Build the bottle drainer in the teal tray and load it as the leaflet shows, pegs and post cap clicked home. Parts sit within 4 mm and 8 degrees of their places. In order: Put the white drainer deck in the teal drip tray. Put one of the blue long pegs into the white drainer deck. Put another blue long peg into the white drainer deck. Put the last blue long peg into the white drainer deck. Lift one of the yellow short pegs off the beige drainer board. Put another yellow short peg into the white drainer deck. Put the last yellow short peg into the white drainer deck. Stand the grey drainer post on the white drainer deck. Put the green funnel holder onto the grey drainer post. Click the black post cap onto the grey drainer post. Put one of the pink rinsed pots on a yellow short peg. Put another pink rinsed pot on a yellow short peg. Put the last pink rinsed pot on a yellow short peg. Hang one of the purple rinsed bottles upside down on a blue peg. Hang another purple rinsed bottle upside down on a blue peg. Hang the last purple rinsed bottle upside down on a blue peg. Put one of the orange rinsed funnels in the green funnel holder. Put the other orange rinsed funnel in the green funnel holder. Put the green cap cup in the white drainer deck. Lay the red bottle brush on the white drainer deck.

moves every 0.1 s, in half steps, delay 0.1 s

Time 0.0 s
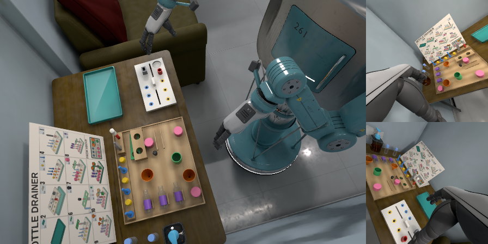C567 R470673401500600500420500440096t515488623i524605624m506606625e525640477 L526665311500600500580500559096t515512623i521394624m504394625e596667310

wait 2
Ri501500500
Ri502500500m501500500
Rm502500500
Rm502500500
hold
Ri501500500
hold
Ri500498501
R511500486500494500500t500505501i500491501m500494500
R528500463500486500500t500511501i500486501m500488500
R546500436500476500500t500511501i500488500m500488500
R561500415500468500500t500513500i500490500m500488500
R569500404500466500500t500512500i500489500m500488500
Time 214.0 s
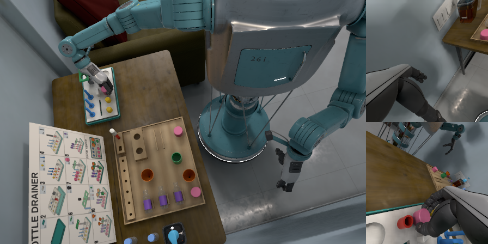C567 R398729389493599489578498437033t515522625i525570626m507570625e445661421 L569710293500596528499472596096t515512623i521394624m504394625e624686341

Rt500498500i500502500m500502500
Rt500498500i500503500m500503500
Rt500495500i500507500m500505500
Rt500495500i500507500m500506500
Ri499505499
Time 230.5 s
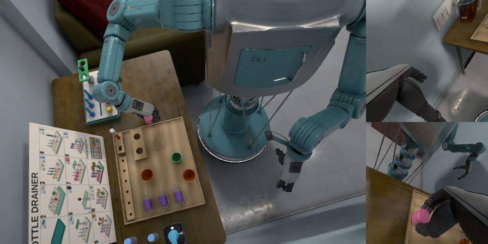C567 R445719351501600499597499476031t515521624i524568625m506568625e440655419 L569710293499596528499472596096t515512623i521394624m504394625e624686341

R377488542502516500500
R377490542502520500500
R383496541502518500500
R392506537502510500500
R416518530
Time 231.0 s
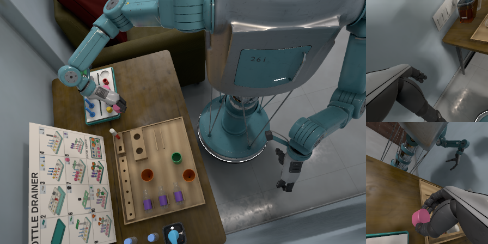C567 R414717362502600500593498462031t515521624i524568625m506568625e436653414 L569710293499596528499472596096t515512623i521394624m504394625e624686341

R449530518502504502500
R476528509
R491514504
hold
hold
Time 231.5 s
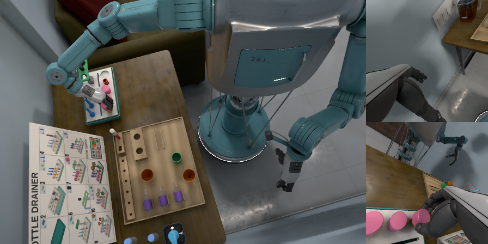C567 R404722365501600500592499460031t515521624i524568625m506568625e434653409 L569710293500596528499472596096t515512623i521394624m504394625e624686341

R502506498496500499500
R505512497492500498500
R503516496e501504496
R500518498
R500522500
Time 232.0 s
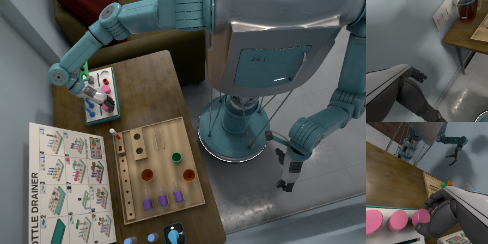C567 R405725364502600497592497460031t515521624i524568625m506568625e434654408 L569710293500596528499472596096t515512623i521394624m504394625e624686341

R502526500
R500520500t499509499i500497500
R500512500
R500506500
hold
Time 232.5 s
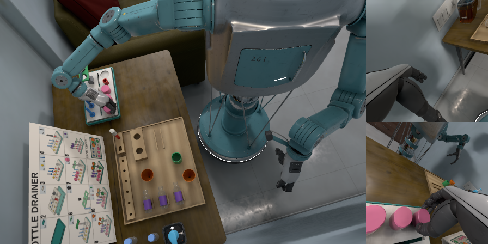C567 R405729364502600497592497460031t514521625i524568626m506568625e434656406 L569710293500596528499472596096t515512623i521394624m504394625e624686341

hold
Rt500504499i500498499m500497499
Rt500499500i500499500m500499500
Ri500501500m500501500
Rt500499500i500502500m500502500
Rt500498500i500503500m500503500
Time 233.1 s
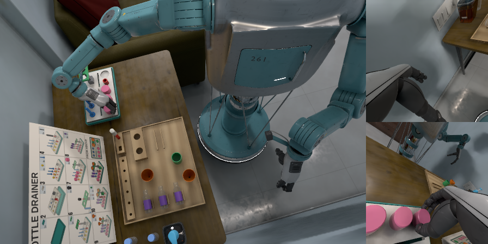C567 R405729364502600497592497460034t514520625i524568626m506569625e434657406 L569710293500596528499472596096t515512623i521394624m504394625e624686341

Rt500497500i500504500m500503500
Rt501494500i500509500m500508500
Rt501497500
Ri499505500
hold
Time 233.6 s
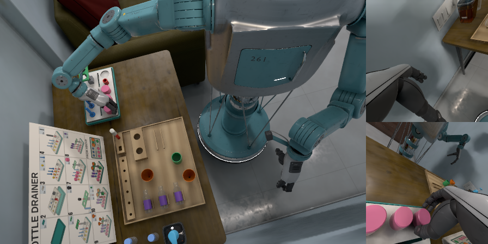C567 R405729364502600497592497460047t515515625i524578626m507577625e434657406 L569710293500596528499472596096t515512623i521394624m504394625e624686341

hold
hold
R500482500
R500468500
R500476500
hold
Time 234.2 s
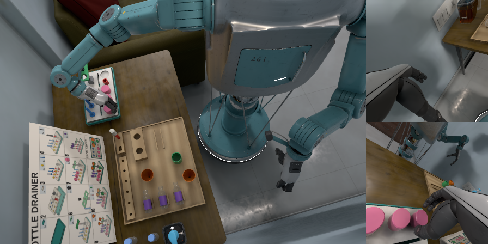C567 R405725364502600497592497460048t515515624i524578626m507578625e434655408 L569710293500596528499472596096t515512623i521394624m504394625e624686341

hold
hold
R502470498498512500500t500507500i500494500m500495500
R506438493497524504500
R520418472497536505500i500494500m500495500
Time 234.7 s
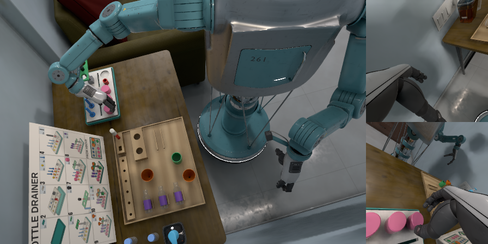C567 R405719364501600496588497453039t515520625i524574626m506575625e436653413 L569710293500596528499472596096t515512623i521394624m504394625e624686341

R535416448494546507500i500498500m500498500e537510557
R544434434494552509500t500507499i500496499m500497499
R547460430494554509500t500501500i500500499m500499500
R547480432494558507500t500499500
R544492434492564509500i500502500
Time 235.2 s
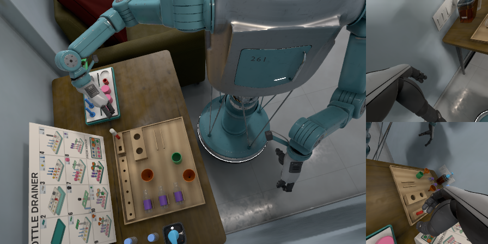C567 R416704347490599494557501418032t515524624i523571625m506572625e445657425 L569710293500596528499472596096t515512623i521394624m504394625e624686341

R552500425492566511500
R561504413492564511500
R567508402492560509500e508552461
R569512394492558509500e507576428
R569512392492558509500e510588400
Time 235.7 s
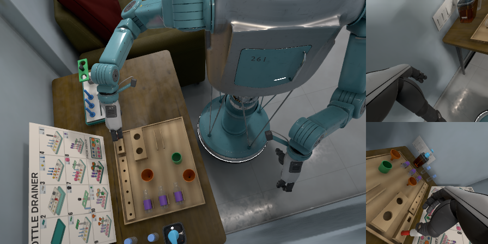C567 R431705324478598498503499400035t515522624i523572625m506572625e449668419 L569710293500596528499472596096t515512623i521394624m504394625e624686341

R569510394494558509500e519588377
R567510393494560511500
R565510393492560511500
R564512397492562511500
R561512404494562511500
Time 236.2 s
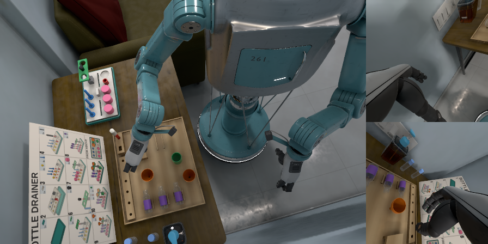C567 R449709297471595507450491414035t515522624i523572625m506572625e461689382 L569710293500596528499472596096t515512623i521394624m504394625e624686342

R554512417493564513500
R545514430493564513500
R543522431494556511500
R546532428494548509500e570478400
R543552431494542507500e562468409
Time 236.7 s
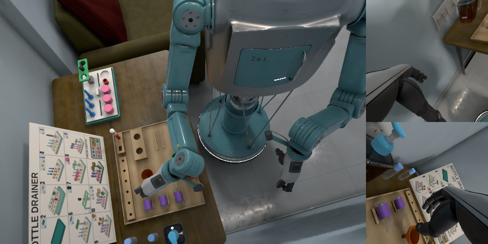C567 R462714277469593519414481453035t515522624i523572625m506572625e484690349 L569710293500596528499472596096t515512623i521394624m504394625e624686341

R535566440494538507500
R524566462497530505500
R512556482497524504500
R503534495
R500512500498504500500
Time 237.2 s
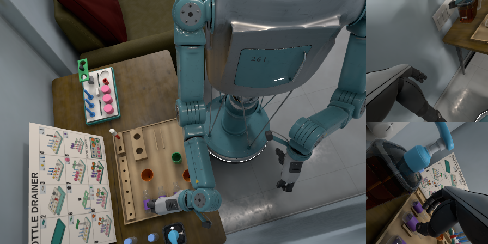C567 R468728268470592525406476477035t515522624i523572625m506572625e496682334 L569710293500596528499472596096t515512623i521394624m504394625e624686341

hold
hold
R498518500
R496534501
R498536502502500500500
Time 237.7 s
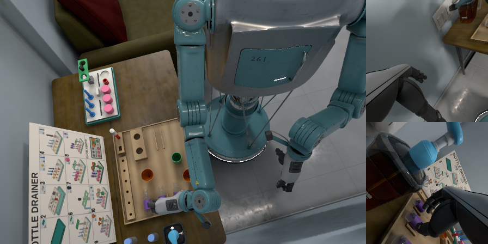C567 R467732268471592524406476477035t515522624i523572625m506572625e496681334 L569710293500596528499472596096t515512623i521394624m504394625e624686341

R500530500
R500518498
R500506500
hold
hold
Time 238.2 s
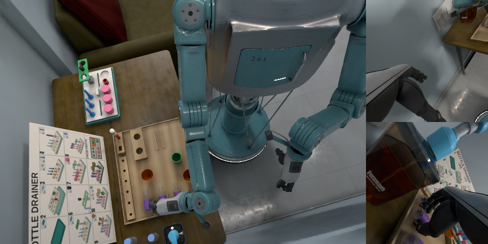C567 R467736268470592525406476477034t514522624i523572625m506572625e497680333 L569710293500596528499472596096t515512623i521394624m504394625e624686341

Rt501503500i500499500m500497500
Rt501505500i500497500m500495500
Rm500495500
Rt501505500i500497500m500495500
Rt501505500i500497500m500495500
Rt501504500i500497500m500495500
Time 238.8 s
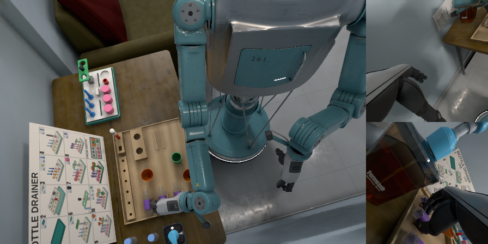C567 R468736268471592525406476477025t514526624i523568625m506565625e497680333 L569710293500596528499472596096t515512623i521394624m504394625e624686341

Rt501499500i500497501m500497500
Ri500497501m500500499
Ri500496500
Rt501500500i500494500m500501500
Rt501503499i500498499m500499500
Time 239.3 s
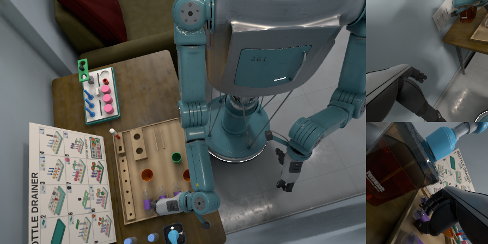C567 R467736268470592525406476477023t514526624i524564626m506564625e497680333 L569710293500596528499472596096t515512623i521394624m504394625e624686341

Rt501507499i500497499m500497500
Rt502511497i499496498m500495498
Rt502512497i499495498
R498500500
R498486500498500500500t502511498
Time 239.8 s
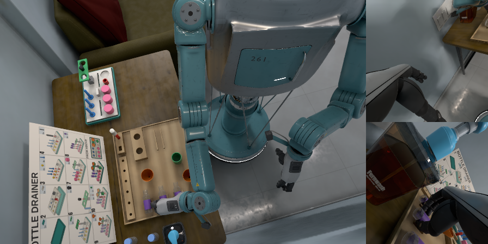C567 R468736268471592525406476477021t514527624i523563625m507562624e497680333 L569710293500596528499472596096t515512623i521394624m504394625e624686341

R498464502496502501500
R497434505488508508500t501507499i500496500m500498500
R494410511479516512500
R485396525475520513500i499495499
R471390541472522515500t501508498i499494498m499497498
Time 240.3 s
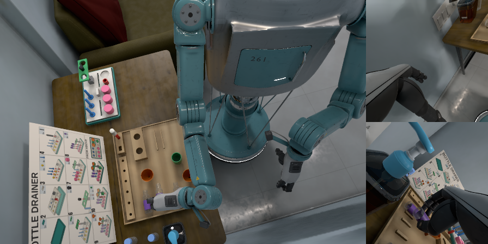C567 R465717270466593515406467490020t515528624i524564626m507562625e494684338 L569710293499596528499472596096t515512623i521394624m504394625e624686341

R457402559472522517500t501510498m499496498
R448418573470524516500e479530551
R440440582463530521500e491534562
R437458587456536526500e488532567
R430474594458534526500i499494498
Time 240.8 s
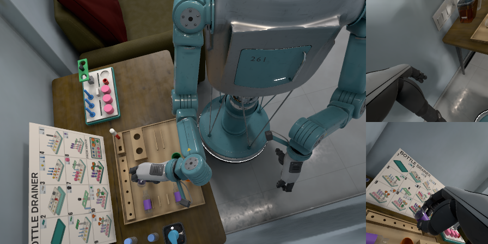C567 R451697289452588495415455526020t514528624i524563626m506562624e488692352 L569710293499596528499472596096t515512623i521394624m504394625e624686341

R424484601463530521500
R422488602465526519500
R422490602468526518500e490516588
R422492602470524516500e499512584
R424494603472524517500e493506582
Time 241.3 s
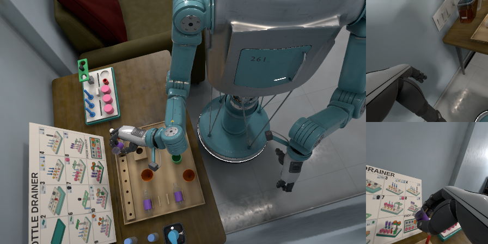C567 R430693315436574482433456560020t514528624i524563625m506562624e483697376 L569710293499596528499472596096t515512623i521394624m504394625e624686341

R424494603470524518500e485498581
R422492600470524518500e486494577
R422492600470524516500e483488572
R424494601470524516500e484486568
R424496599463528521500t501508498i499495499m500498500e495488554
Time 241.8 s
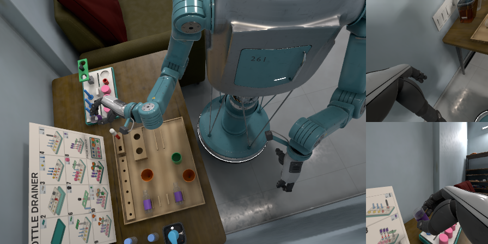C567 R408690342421558479454468583020t514528624i524563625m506562624e479695397 L569710293499596528499472596096t515512623i521394624m504394625e624686341

R427500595458532524500t501510498i499494499e505494536
R433508586459532522500t501510497e508496520
R438516581463528519500t501511497i499492498m500495499e505498513
R441530576473522513500e503496515
R447542567481516510500e503496517
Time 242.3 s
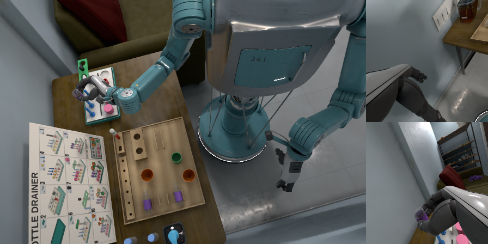C567 R390693366408536485482494598019t514529624i524563626m506562626e480694404 L569710293500596528499472596096t515512623i521394624m504394625e624686341

R467548542488510508500
R486544520491506504500
R497526504496504501500t502509498i499493498m500496498
R500510500t502507498i499494498m500497498
hold
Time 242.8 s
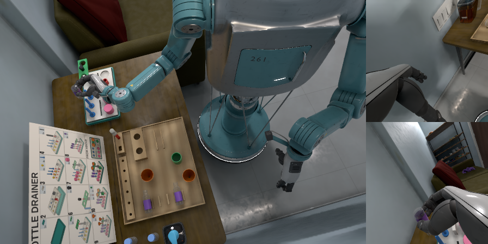C567 R385701372406531488488500599019t514528624i524563626m506561625e482694404 L569710293500596528499472596096t515512623i521394624m504394625e624686341

R500500500500500500500t502508498m500498499
hold
R502500498499500496500
R502500500498500489500
R502500500499500485500
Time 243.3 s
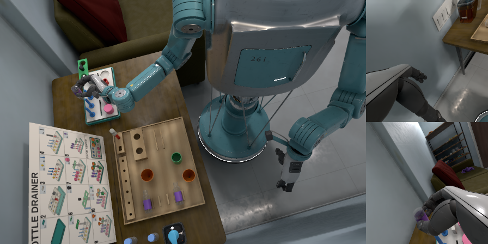C567 R385701372407534488488501599020t514527624i524563626m506561625e482694404 L569710293500596528499472596096t515512623i521394624m504394625e624686341

R500502500499500485500
R500502502497500487500
R502502502497500487500
R502506500
R500514500
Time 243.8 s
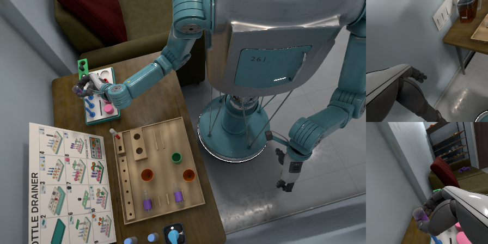C567 R386702372411544487488504599020t514527624i524563626m507561625e481694403 L569710293500596528499472596096t515512623i521394624m504394625e624686341

R500530500e501500504
R500538500
R500542500
R500544500
R500542500
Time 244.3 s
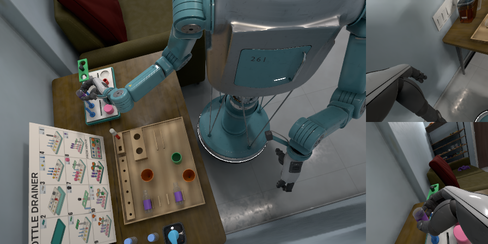C567 R386712372411544487488504599020t514527624i524563626m507561625e482695402 L569710293500596528499472596096t515512623i521394624m504394625e624686341

R500540500
R500528500
R500516500
hold
hold
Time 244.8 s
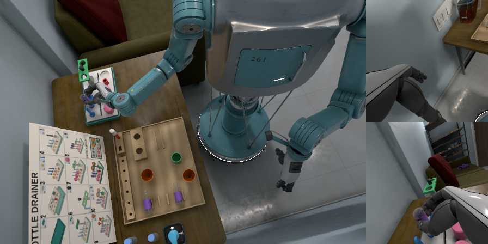C567 R385718372411544487488504599020t514527624i524563626m507561625e483695401 L569710293500596528499472596096t515512623i521394624m504394625e624686341

hold
Rt501505499i499497499m500499499
Rt501500500i500499500m500499500
Rt500499500i500501500m500501500
Rt500498500i500502500m500502500
Rt500498500i500502500m500503500
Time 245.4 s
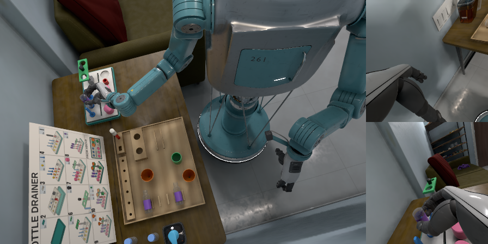C567 R385718372411544487488504599023t514525624i524564626m507563625e483695401 L569710293500596528499472596096t515512623i521394624m504394625e624686341

Rt500497500i500503500m500503500
Rt500494500i500508500m500509500
Rt501497500
hold
hold
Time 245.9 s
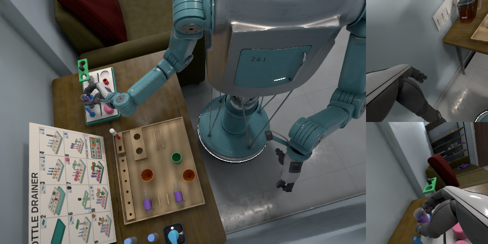C567 R385718372411544487488504599036t515521624i524572626m507572625e483695401 L569710293500596528499472596096t515512623i521394624m504394625e624686341

hold
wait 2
R500476500t500498500i500501499m500502500e494496509
R502448498502498498500e492494511
R515430485507492495500i500501500e494494511
R531428468514486491500e494496507
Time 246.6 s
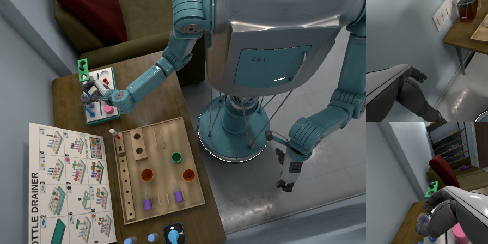C567 R387709371412546486485502599039t515520624i524574625m507574625e482695403 L569710293500596528499472596096t515512623i521394624m504394625e624686341

R551444443517482489500e499502496
R566466428521480488500e505506487
R569484424528470481500e502502492
R564492427538460475500e492498500
R569500422538460475500e488500489
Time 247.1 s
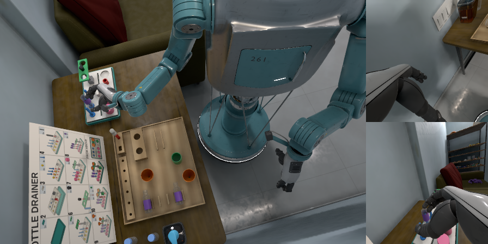C567 R404701353425563479461483590040t515519624i524574625m507574625e482695402 L569710293500596528499472596096t515512623i521394624m504394625e624686341

R579506412535462477500e492506470
R583508407531466478500e495508454
R583510407529468479500e498510442
R583510407528470481500e502510433
R583510405528470481500e505508426
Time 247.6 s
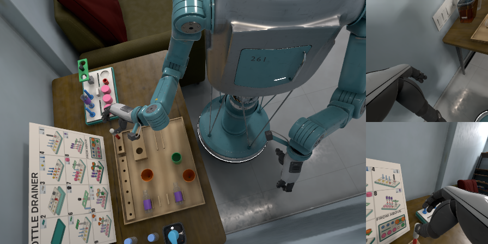C567 R426704329446582481431470566040t515519624i524574625m507574625e481697389 L569710293500596528499472596096t515512623i521394624m504394625e624686341

R583510405528470481500
R585512405526470481500
R585510405527470479500e546500414
R583510405529470479500e557494412
R585512403529468479500e555486413
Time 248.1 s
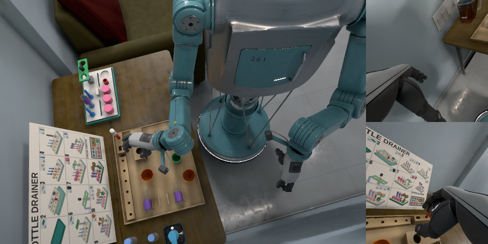C567 R450707304465593492412470536040t515519624i524574625m507574625e489697366 L569710293500596528499472596096t515512623i521394624m504394625e624686341

R583512405529466479500e548480418
R578514410533462476500
R570520417538458473500
R567528422533462476500
R564536426529468479500
